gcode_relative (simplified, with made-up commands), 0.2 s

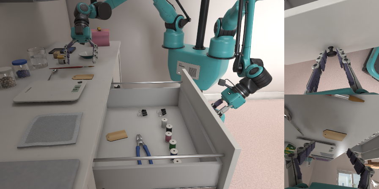R 819 -142 297, 46 48 -75, -72 70 1, 105. L 564 356 94, 49 -49 -72, -71 -70 -1, 33. Camera 1230 602 561, -65 -60 -47, -67 74 -1

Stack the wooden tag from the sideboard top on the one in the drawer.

T1 G91 G1 X0.7 Y0.1 Z-0.4 A-0.1 B0.1 C-0.1 S105.0
T2 G91 G1 X-0.7 Y0.0 Z0.1 A0.0 B0.0 C0.0 S0.6
